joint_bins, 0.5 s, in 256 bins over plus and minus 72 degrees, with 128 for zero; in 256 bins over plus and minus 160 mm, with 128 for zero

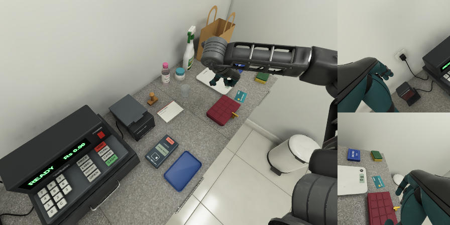R joints 125 80 -130 110 -111 110 -32, 424 -536 1083, 12 -4 -99, -51 -86 -3, 36, tips 15 11 112, 16 82 114, 6 44 74, -10 40 66. L joints -4 89 46 116 92 -95 26, 411 434 1333, 0 0 -100, -100 0 0, 96, tips 15 12 123, 21 -106 124, 4 -106 125, -13 -107 122. Torso joints 418. Base. Head -41 56. Camera 214 -46 1570, 42 -36 -83, -65 -76 0

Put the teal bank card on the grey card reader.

106 131 136 97 130 118 136 98 128 128 128 128 128 128 128 128 128 128 128 128 128 128 128 128 128 128 128 255 128 128 128 128 128 128 128 128 128 128 128 128 128 128 128 128 128 128
